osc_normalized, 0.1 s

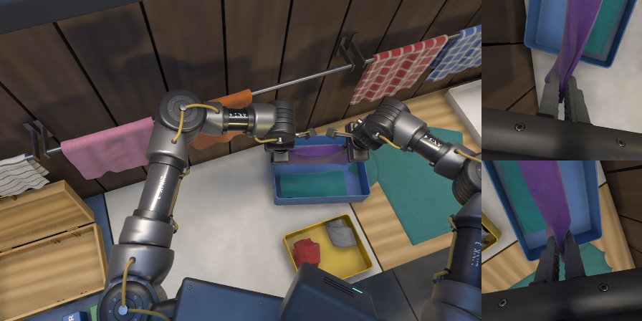R 637 -152 280, 24 8 -97, 94 23 25, 8. L 588 47 281, 27 -7 -96, -94 -23 -25, 8. Camera 82 77 1284, 41 8 -91, 20 -98 0

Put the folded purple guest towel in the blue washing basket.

[0.082, -0.033, 0.030, -0.001, -0.012, 0.001, 0.91, 0.079, -0.033, 0.030, -0.002, -0.018, -0.002, 0.92]
